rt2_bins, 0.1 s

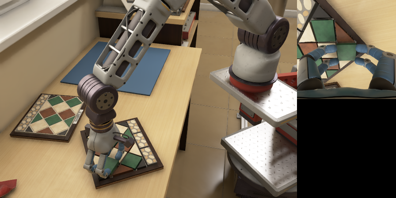R 933 93 30, -1 0 -100, 78 62 -1, 40, tips 19 -28 130, 18 28 130, -18 28 130, -18 -27 130. Base. Camera 1085 645 670, -37 -72 -59, -89 46 0

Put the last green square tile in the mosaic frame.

0 128 128 126 128 128 128 205 128 128 128 128 128 128 128 128 128 128 128 128 128 128 128
